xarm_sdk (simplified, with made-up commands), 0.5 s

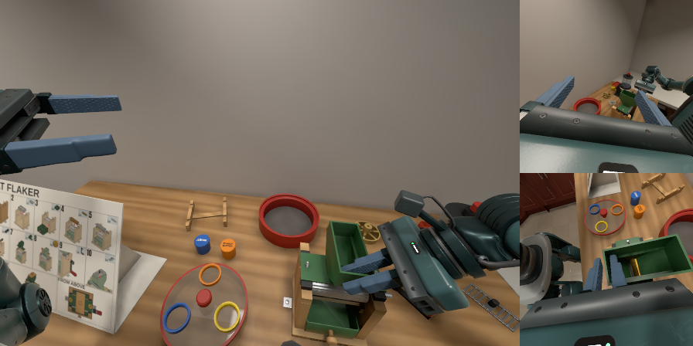R 305 -110 1116, 1 70 -71, 100 -1 0, 16. L 327 233 1352, 55 -83 -7, -83 -54 -12, 110. Base. Camera 117 13 1434, 82 11 -55, 14 -99 0
right.set_servo_cartesian([304.8, -109.9, 1116.0, 179.9, -44.6, 89.3])
right.set_gripper_position(120)
left.set_servo_cartesian([327.3, 232.9, 1352.5, -119.8, -82.1, -116.7])
left.set_gripper_position(850)
base.move(0.0, 0.0, 0.0)

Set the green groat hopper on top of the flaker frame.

right.set_servo_cartesian([305.0, -117.0, 1136.7, 180.2, -44.5, 89.1])
right.set_gripper_position(152)
left.set_servo_cartesian([327.9, 232.2, 1352.8, -120.1, -82.1, -116.4])
